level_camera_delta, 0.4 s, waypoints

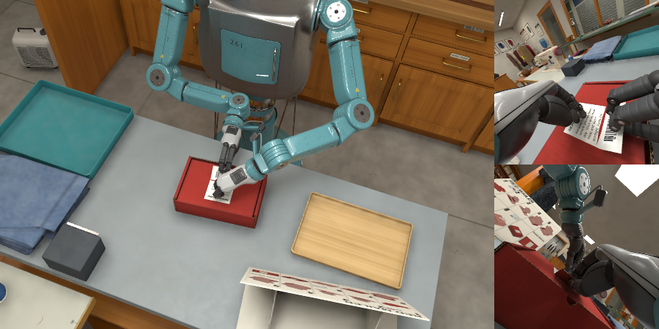R -25 1246 844, -18 64 -74, -15 -77 -62, 0, tips 15 43 123, 21 53 124, 4 53 123. L -37 1245 773, -28 94 18, 82 13 55, 0, tips 14 -54 120, 22 -47 123, 4 -50 125. Base. Camera 1337, 3 82 57, 100 -3 0

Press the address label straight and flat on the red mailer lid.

R500501500500500500500t502519491i499488494m501492496 L501513500t504484491i497512493m501508496 B500500500
